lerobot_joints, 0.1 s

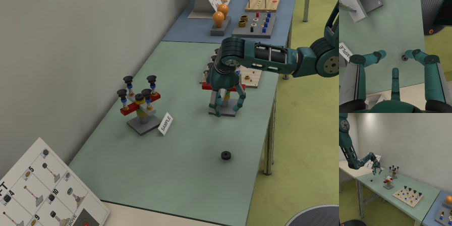R joints -50 13 96 -37 -92 -117, 385 254 142, 0 0 -100, -94 34 0, 52, tips 0 -34 153, 30 17 153, -29 17 152. Torso joints 813. Base. Camera -313 989 877, 65 -48 -59, -66 -74 -12
{"j1.pos": -49.5, "j2.pos": 12.6, "j3.pos": 96.1, "j4.pos": -37.2, "j5.pos": -92.2, "j6.pos": -117.5, "grip.pos": 35, "thumb_x.pos": 0.0, "thumb_y.pos": -34.1, "thumb_z.pos": 152.5, "index_x.pos": 29.6, "index_y.pos": 17.1, "index_z.pos": 152.6, "middle_x.pos": -29.5, "middle_y.pos": 17.0, "middle_z.pos": 152.4, "t1.pos": 813.1, "forward.pos": 0.0, "left.pos": 0.0, "turn_left.pos": 0.0}

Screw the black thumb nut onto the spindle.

{"j1.pos": -56.1, "j2.pos": 11.7, "j3.pos": 90.5, "j4.pos": -37.4, "j5.pos": -87.3, "j6.pos": -112.4, "grip.pos": 35, "thumb_x.pos": 0.0, "thumb_y.pos": -34.2, "thumb_z.pos": 152.5, "index_x.pos": 29.4, "index_y.pos": 17.5, "index_z.pos": 152.6, "middle_x.pos": -30.2, "middle_y.pos": 17.0, "middle_z.pos": 152.4, "t1.pos": 813.1, "forward.pos": 0.0, "left.pos": 0.0, "turn_left.pos": 0.0}
